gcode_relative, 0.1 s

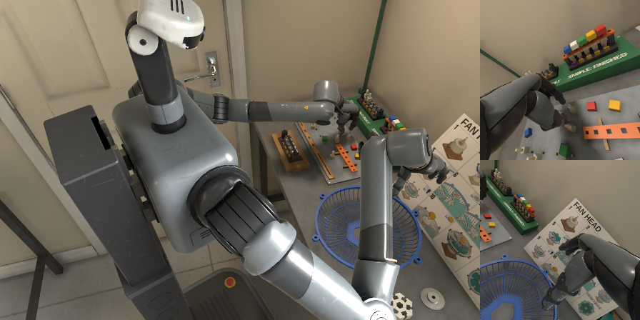R 560 -233 193, 0 0 -100, 100 0 0, 96, tips 17 -13 122, 29 106 123, 6 107 125, -18 107 121. L 688 120 59, 4 -1 -100, -100 -8 -4, 10, tips 17 -28 124, 25 -64 125, 6 -44 74, -13 -40 67. Base. Camera -68 -530 897, 31 62 -72, 86 -51 -7

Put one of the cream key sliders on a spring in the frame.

T2 G91 G1 X1.8 Y-1.4 Z-6.6 A0.0 B0.0 C0.0 S9.3
